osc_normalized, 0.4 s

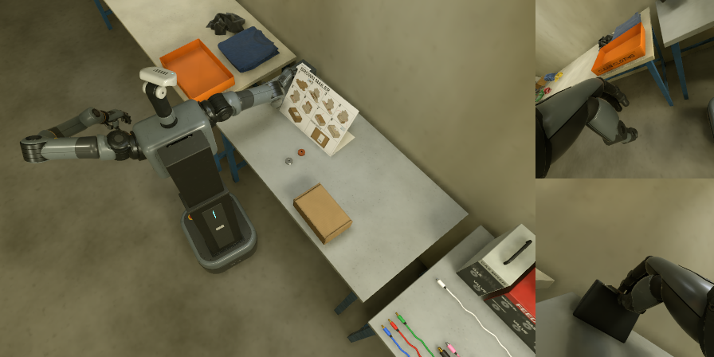R 368 -799 879, 17 -84 -52, 11 -51 85, 0, tips 17 41 122, 24 56 125, 6 57 124, -13 55 121. L 442 199 973, 0 0 -100, -58 82 0, 46, tips 17 -16 124, 26 -78 124, 6 -78 124, -15 -78 121. Base. Camera -908 55 2438, 42 -21 -88, -50 -87 -3

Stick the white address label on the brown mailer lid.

[0.008, -0.034, 0.058, 0.000, 0.000, 0.000, 1.00, -0.001, 0.017, -0.007, 0.000, -0.008, -0.007, 0.000, -0.013, -0.004, 0.000, 0.000, 0.000, 0.000, 0.000, 0.000, 0.000, 0.000, 0.000, 0.05, 0.000, 0.000, 0.000, 0.000, 0.000, 0.000, 0.000, 0.000, 0.000, 0.000, 0.000, 0.000, 0.000, 0.000, 0.000]
